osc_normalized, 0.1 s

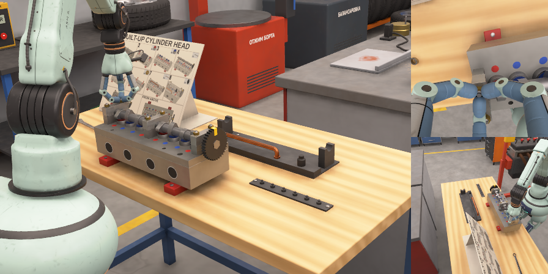R 385 149 152, 0 1 -100, -81 -58 -1, 7, tips 0 -12 133, 10 6 132, -10 6 132. Base. Camera -793 -885 655, 78 50 -38, 51 -86 -6

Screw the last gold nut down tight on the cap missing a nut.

[-0.001, 0.005, 0.000, 0.001, -0.004, -0.007, 1.00, 0.000, 0.000, 0.000, 0.000, 0.000, 0.000, 0.000, 0.000, 0.000, 0.000, 0.000, 0.000]
